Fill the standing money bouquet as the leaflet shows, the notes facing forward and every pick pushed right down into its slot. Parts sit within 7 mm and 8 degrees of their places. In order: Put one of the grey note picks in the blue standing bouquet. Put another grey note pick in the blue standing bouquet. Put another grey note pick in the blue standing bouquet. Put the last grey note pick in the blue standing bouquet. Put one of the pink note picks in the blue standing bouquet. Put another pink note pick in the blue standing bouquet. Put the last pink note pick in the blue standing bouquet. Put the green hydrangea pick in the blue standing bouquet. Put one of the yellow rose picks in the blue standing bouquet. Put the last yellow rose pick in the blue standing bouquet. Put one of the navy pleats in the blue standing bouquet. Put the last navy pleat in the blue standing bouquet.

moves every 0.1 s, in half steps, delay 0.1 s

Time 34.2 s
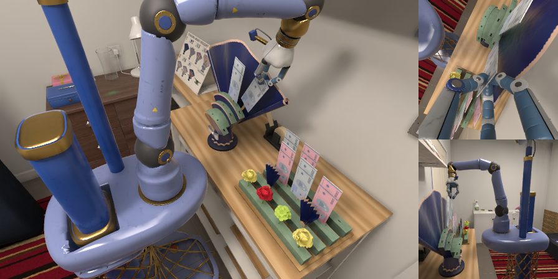C541 R542585422481592534590503543000t500492647i506504646m494504645e469528379

hold
Ri491489492
R495500497
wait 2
R497502497t501515491m507488493
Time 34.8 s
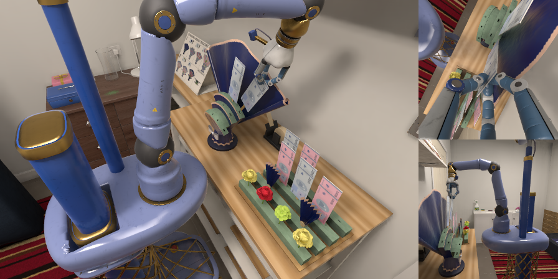C541 R542585422481592535590503544000t500492647i506503646m494504645e469528379

hold
Rt501515492i492489493
R497506497
R499510498500498500500
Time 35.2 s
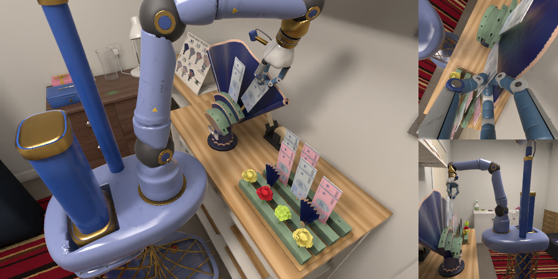C541 R542585422481592535590503544000t500491647i506503646m494504645e469528379

R498514501
R494516507
R489522511500500500500t501516491m506488494
R488526513
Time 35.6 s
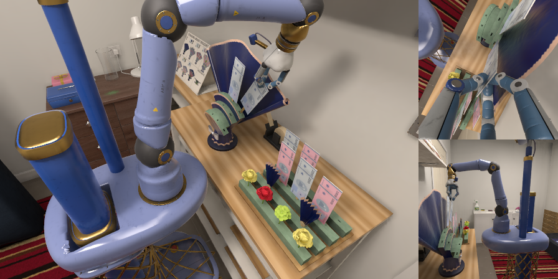C541 R542588423480592534590503544000t500491647i506503646m494503645e469528380

R490528516501502498500
R490526516503502495500
R488526513504504493500
R489524511502504492500
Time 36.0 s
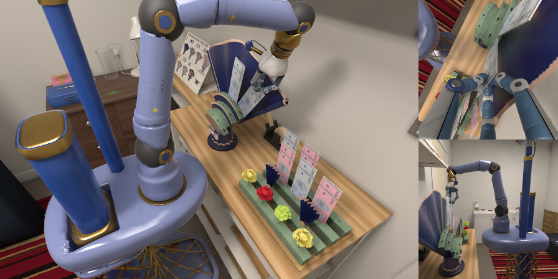C541 R541593426481592535590501544000t500491647i506503646m493503645e468528380

R492514508502502494500
R493508504
hold
hold
Rt501508496i496494497m503494497
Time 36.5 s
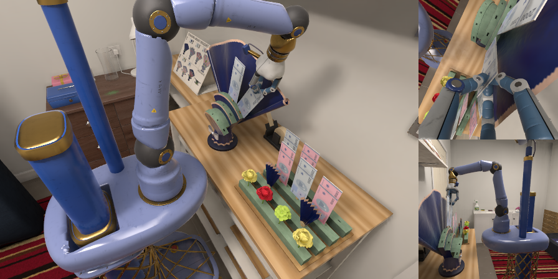C541 R541596427485592537591497542000t500492647i506503645m493503645e466528378

R495506505t500501500i499500500m501500500
R495504503t500499500i501500500m499500500
Rt500499500i502501500m499501500
R495496497t500498499i502501499m498500499
R497496495t500498499i503501499m497501499
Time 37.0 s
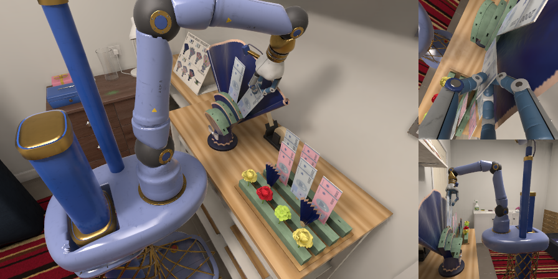C541 R540596428485592537590498543003t500489647i507505646m492505646e466528378

R497496495t500491499i509504500m491505500
R497494495t500486499i513507501m487508501
R498486491t500486500i514508501m486508501
R502480486i510506501m491505501
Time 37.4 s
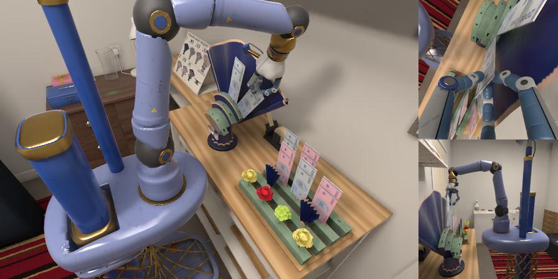C541 R541595427485592537590498543019t500481646i514508645m485508645e466528378

R505470481m495503501
R507464475
R504468464
R500476452502500501500
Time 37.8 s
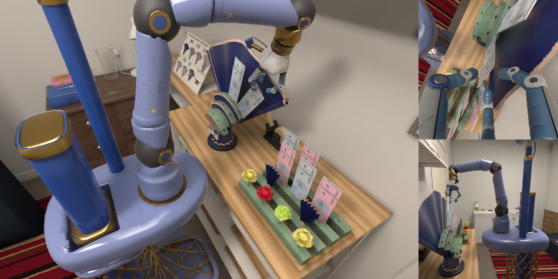C541 R542589423485592537590497543039t500472646i523513646m476514646e466528377

R514490440504500501500
R536506429505500503500
R557524426505500505500
R570536432505498503500e623542552
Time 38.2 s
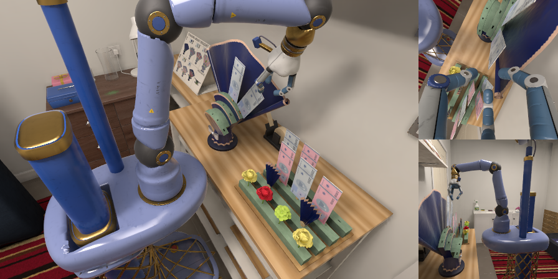C541 R547586411484591539590497543039t500472646i524514646m476514647e469528377

R576550442505498503500
R576562458505500503500
R570576478505500503500
R563586496503498503500
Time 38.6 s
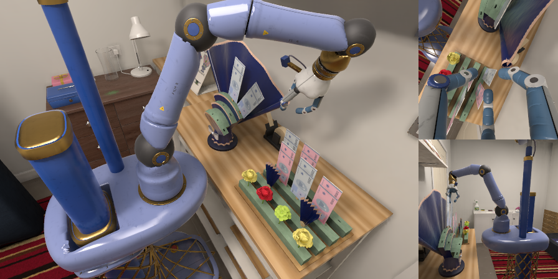C541 R563596399481588543590499544039t500472646i524514646m476514647e489535383

R551590518
R539588531502500501500
R523578531
R511564522501500498500
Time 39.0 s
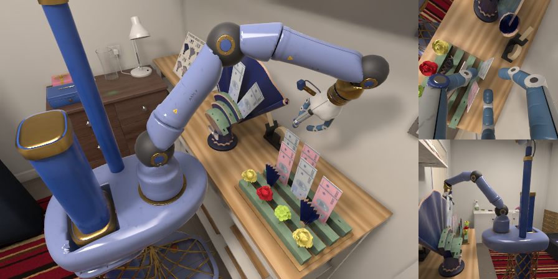C541 R574612400478587544589500545039t500472646i524514646m476514647e504545386

R501538513501500498500
hold
hold
R496500499
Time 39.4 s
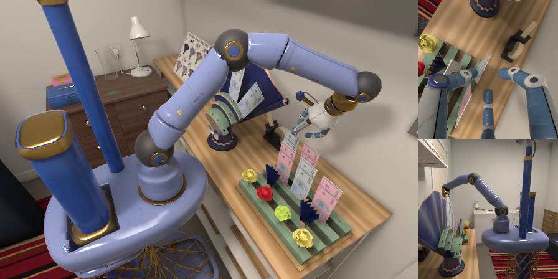C541 R577623404477587545589500545039t500472646i524514646m476514647e507548387

hold
hold
R494518498t500505500i496498500m504497500
R493536496e537540516
R495542497t500505500i496498500m504497500
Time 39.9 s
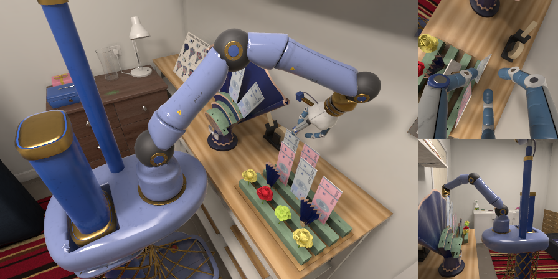C541 R576624404478587545589500545038t500473646i523513646m476514647e507548387

R496540499t500505500i496498500m505498500
R498526499t500505500i496498500m505498500
R498512499500500500500t500505500i496498500m505498500
R499504498t500505500i496497500m505497500
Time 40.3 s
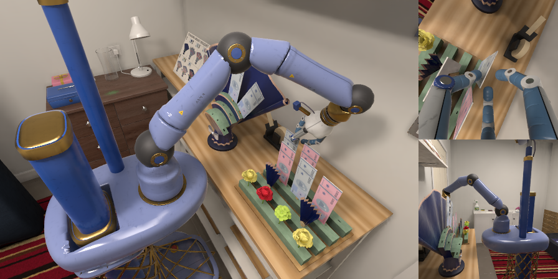C541 R576631404478587545589500545025t500480646i518511646m482510647e509550389

Rt500505500i496497500m505497500
Rt500505500i496497500m505497500
R496500499t500505500i496498500m505497500
Rt500505500i496498500m505497500
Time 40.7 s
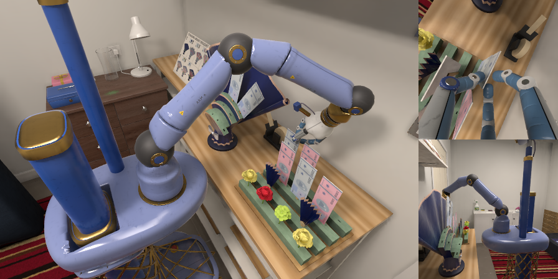C541 R577632404477587545589500545014t500486647i514508647m488507647e509550389

Rt500505500i496498500m505497500
Rt500505500i496497500m505497500
Rt500499500i495497500m501499499
Ri495497500
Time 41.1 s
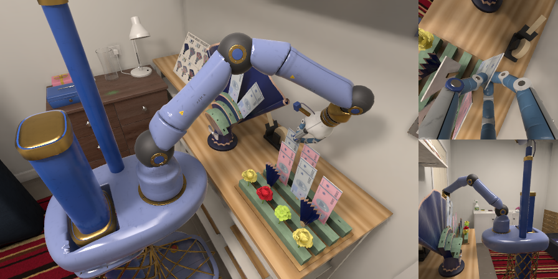C541 R577632404477587545589500545004t500491647i510506647m492505648e509550389

R498500499t500499499i494496499
R496490499t500506498i496497497m506496497
R497478497t500512495i491494493m512493494
R495466497t500516492i486491489m518490489
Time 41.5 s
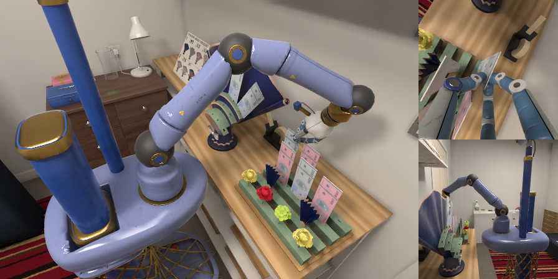C541 R577631405477587545589500545002t500489647i506504647m492504647e509550389

R497460497i485491489m517489489
R496458499m516490489
R496462499
R496478499
